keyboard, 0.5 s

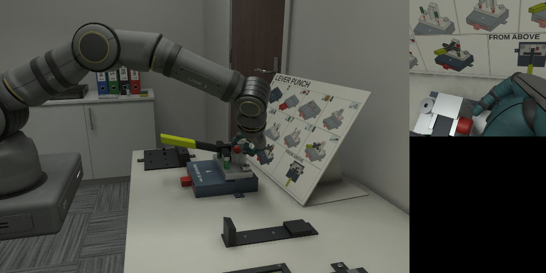R 88 276 753, -52 58 63, 81 57 13, 16, tips 13 20 104, 13 60 105, 5 36 62. Base. Camera 385, 0 31 95, 100 1 0

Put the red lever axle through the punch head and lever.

> d22 r64 s23 x1
